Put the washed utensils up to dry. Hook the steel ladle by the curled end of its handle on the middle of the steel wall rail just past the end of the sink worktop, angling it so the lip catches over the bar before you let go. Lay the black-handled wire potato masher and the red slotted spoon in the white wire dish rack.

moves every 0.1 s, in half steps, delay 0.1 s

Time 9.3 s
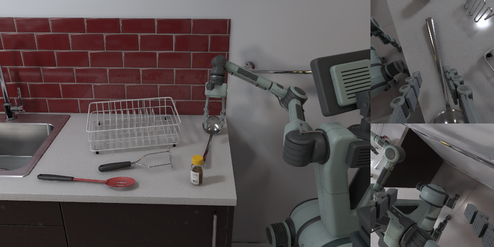C527 R700601594446584506581550530116e771618557 L527665575493591459402500518043e608646594

L485520468
L476532450500498500500
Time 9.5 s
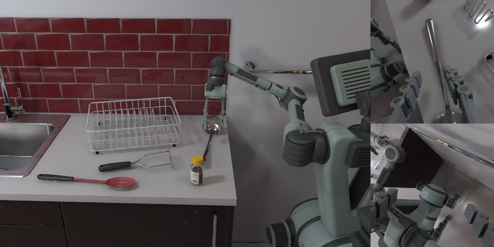C527 R700601594446584506581550530116e771618557 L525667571493591459402500518043e607647595

L471542441
L478554451
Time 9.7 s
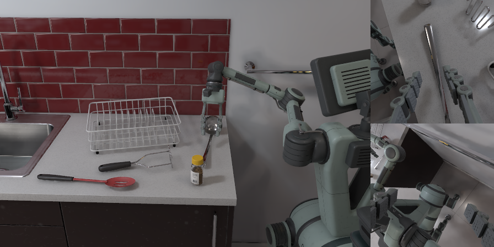C527 R700601594446584506581550530116e771618557 L522671565493591459402500517043e604649595

L488558467
L494552481
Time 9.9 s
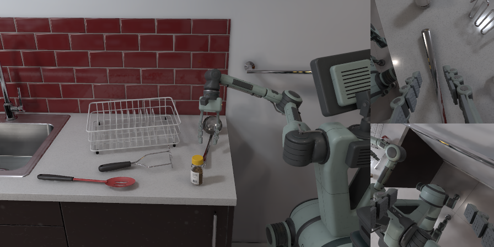C527 R700601594446584506581550530116e771618557 L520678561493591459402500517043e604653595

L497542492
L499530497
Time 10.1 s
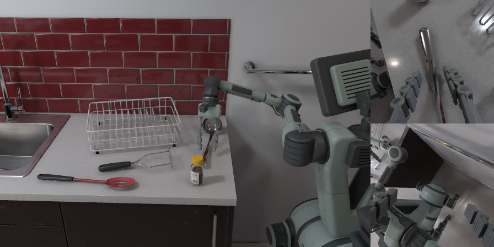C527 R699601594446584506581550530116e771618557 L520683560493591459402500517043e604655595

L501518498
L500508500
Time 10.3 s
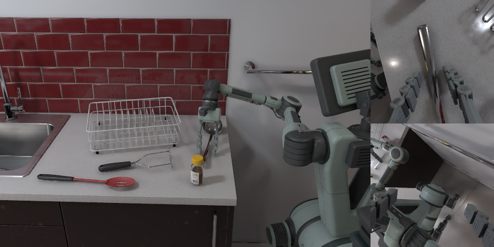C527 R699601594446584506581550530116e771618557 L520685560493591458402500517043e604657595

hold
L500504500500500500490
L500504500500500500490
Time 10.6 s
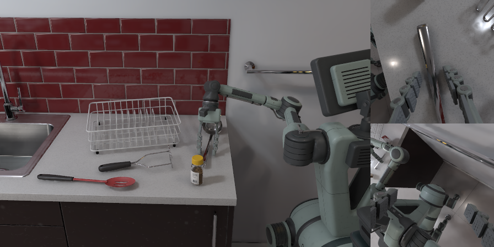C527 R700601594446584506581550530116e771618557 L520685560493591458402500517043e604657595

L500504500500500500490
hold
hold
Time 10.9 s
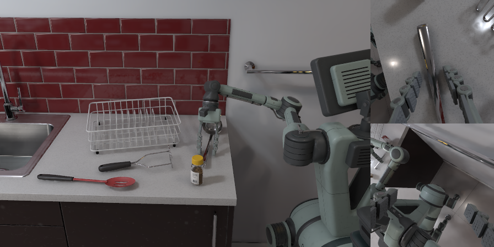C527 R700601594446584506581550530116e771618557 L520685560493591458402500517038e604657595

L500504500500500500467
hold
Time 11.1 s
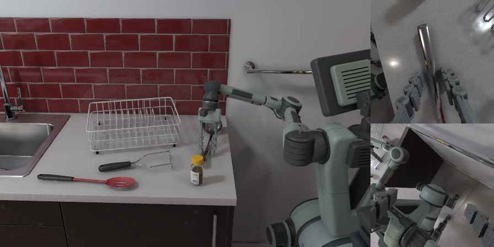C527 R700601594446584506581550530116e771618557 L520685560493591458402500517033e604657595

hold
hold
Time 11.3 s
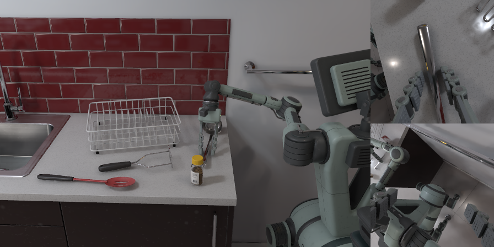C527 R700601594446584506581550530116e771618557 L520685560493591458401500517029e604657595

hold
hold
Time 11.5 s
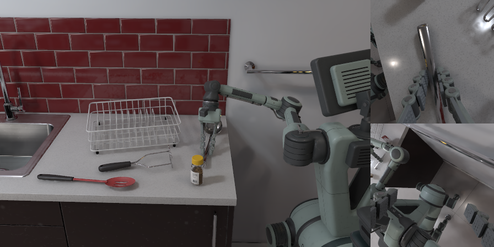C527 R700601594446584506581550530116e771618557 L520685560493591458401500517016e604657595

hold
hold
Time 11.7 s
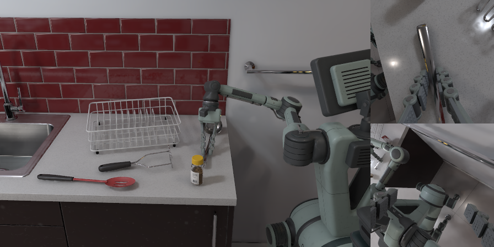C527 R700601594446584506581550530116e771618557 L520685560493591458402500517015e604657595

hold
L499494502
L499482502
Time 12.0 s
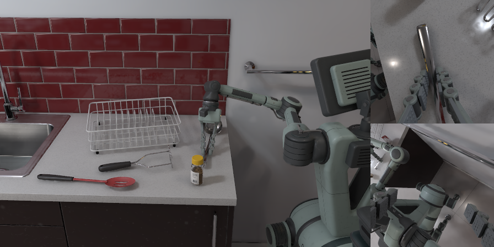C527 R700601594446584506581550530116e771618557 L520685560493591458402500517015e604657595

L500466500
L501456498e494466504
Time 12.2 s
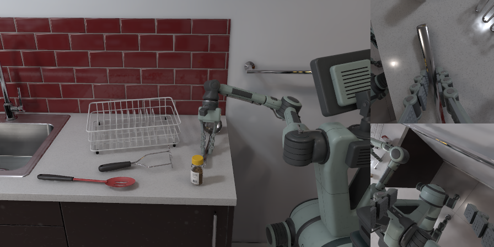C527 R699601594446584506581550530116e771618557 L520682560493590458402500517015e604655595

L500462500
L500474500
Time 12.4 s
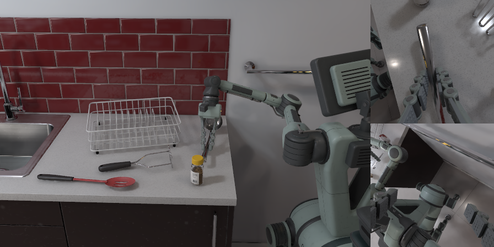C527 R700601594446584506581550530116e771618557 L520678560493591458402500517015e603652595

L500486500
hold
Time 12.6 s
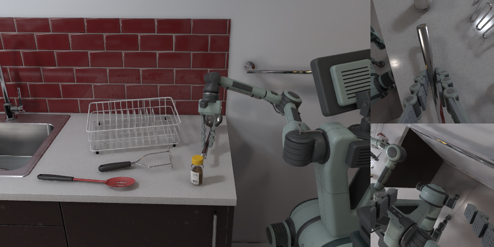C527 R699601594446584506581550530116e771618557 L520675560493590458402500517015e603651596

hold
L500500500503500499500
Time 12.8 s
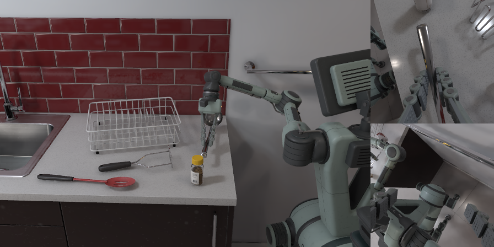C527 R699601594446584506581550530116e771618557 L520675560493590458402500517015e603651596

hold
L500498500
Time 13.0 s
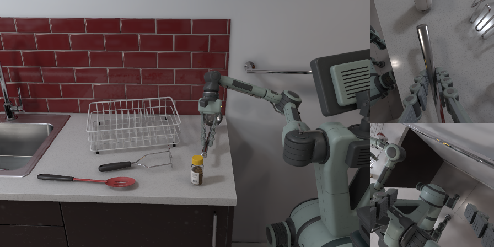C527 R699601594446584506581550530116e771618557 L520675560493591458402500517015e603651596

L499488502
L501472503501502503500
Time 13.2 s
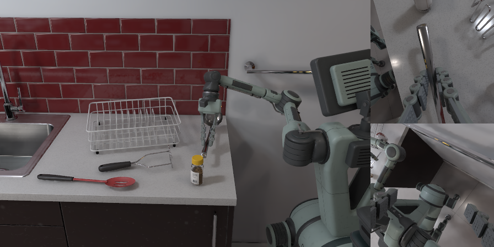C527 R699601594446584506581550530116e771618557 L520675560493591459402500517015e603650596

L504448506500508509500
L507424513499514515500
